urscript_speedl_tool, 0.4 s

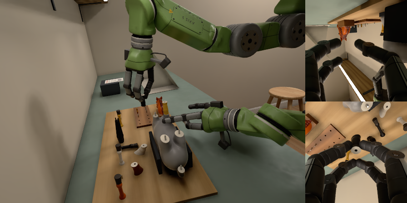R -68 193 532, -21 97 11, -47 0 -89, 9, tips 18 -12 146, 18 13 146, -18 5 146, -18 -5 146. L 79 280 526, -64 22 74, -77 -7 -64, 21, tips 18 4 145, 18 -33 147, -18 -33 146, -18 107 125. Base. Camera 359, -5 38 92, 99 12 0

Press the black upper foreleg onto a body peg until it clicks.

speedl(in_tool([0.098, 0.046, -0.042, -0.01, 0.00, -0.02]), a=5) # right
rq_move(255) # right
set_thumb([0.000, -0.005, 0.003]) # right
set_index([0.000, 0.010, 0.005]) # right
set_middle([0.000, 0.008, 0.006]) # right
set_ring([0.000, -0.007, 0.005]) # right
speedl(in_tool([0.000, 0.001, -0.001, 0.00, 0.00, 0.00]), a=5) # left
rq_move(211) # left
set_thumb([0.000, 0.000, 0.000]) # left
set_index([0.000, 0.000, 0.000]) # left
set_middle([0.000, 0.000, 0.000]) # left
set_ring([0.000, 0.000, 0.000]) # left
set_base([0.000, 0.000, 0.000])
